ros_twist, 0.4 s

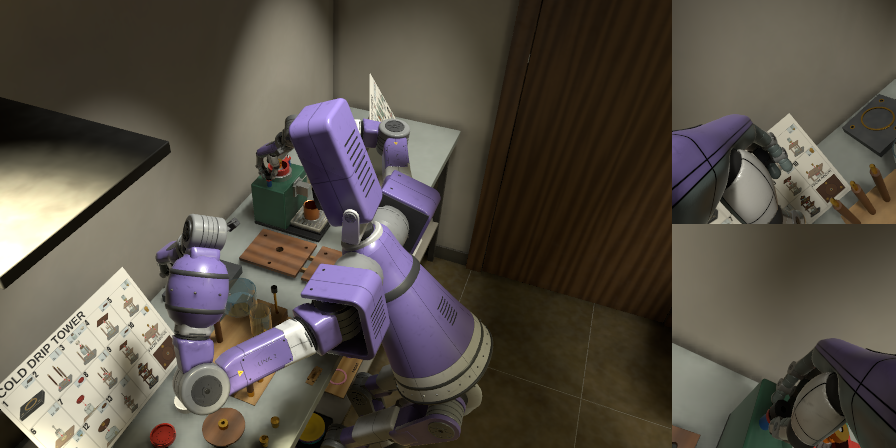R 564 -396 215, 0 0 -100, 98 -19 0, 12, tips 15 34 124, 24 62 125, 5 61 125, -10 41 58. L 418 250 384, 0 0 -100, -99 15 0, 43, tips 15 -18 124, 24 -75 126, 6 -76 125, -10 -40 66. Base. Camera -247 980 1313, 30 -71 -64, -92 -39 1

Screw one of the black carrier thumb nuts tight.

right_twist: {linear: {x: 0.003, y: 0.001, z: 0.001}, angular: {x: 0.00, y: -0.01, z: -2.01}}
right_gripper: {position: 0.000}
right_thumb: {thumb_x: -0.001, thumb_y: -0.013, thumb_z: 0.006}
right_index: {index_x: 0.001, index_y: 0.007, index_z: 0.003}
right_middle: {middle_x: 0.001, middle_y: 0.009, middle_z: 0.003}
right_ring: {ring_x: 0.000, ring_y: 0.002, ring_z: -0.004}
left_twist: {linear: {x: 0.000, y: 0.000, z: 0.000}, angular: {x: 0.00, y: 0.00, z: 0.00}}
left_gripper: {position: 0.042}
left_thumb: {thumb_x: 0.000, thumb_y: 0.000, thumb_z: 0.000}
left_index: {index_x: 0.000, index_y: 0.000, index_z: 0.000}
left_middle: {middle_x: 0.000, middle_y: 0.000, middle_z: 0.000}
left_ring: {ring_x: 0.000, ring_y: 0.000, ring_z: 0.000}
cmd_vel: {linear: {x: 0.000, y: 0.000}, angular: {z: 0.000}}
